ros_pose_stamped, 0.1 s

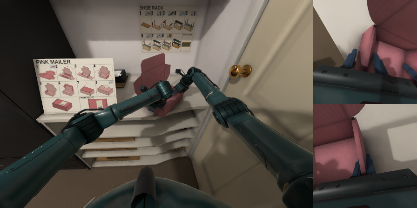R 723 -178 781, 38 39 -84, 73 -69 1, 9. L 569 -21 802, 52 22 -82, 71 -65 27, 46. Base. Head -5 40. Camera 114 -7 1197, 76 -6 -64, -8 -100 0
right_pose: {position: {x: 0.7234, y: -0.1784, z: 0.7810}, orientation: {x: -0.880, y: -0.382, z: -0.260, w: 0.107}}
right_gripper: {position: 0.0090}
left_pose: {position: {x: 0.5694, y: -0.0209, z: 0.8019}, orientation: {x: 0.860, y: 0.416, z: 0.296, w: 0.013}}
left_gripper: {position: 0.0457}
base: {forward: 0.0000, left: 0.0000, turn_left: 0.000}
head: {pan: -0.080, tilt: 0.697}

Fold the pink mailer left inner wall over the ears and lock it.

right_pose: {position: {x: 0.7230, y: -0.1783, z: 0.7772}, orientation: {x: -0.879, y: -0.382, z: -0.264, w: 0.109}}
right_gripper: {position: 0.0001}
left_pose: {position: {x: 0.5656, y: -0.0189, z: 0.7999}, orientation: {x: 0.872, y: 0.397, z: 0.276, w: -0.072}}
left_gripper: {position: 0.0273}
base: {forward: 0.0000, left: -0.0001, turn_left: 0.000}
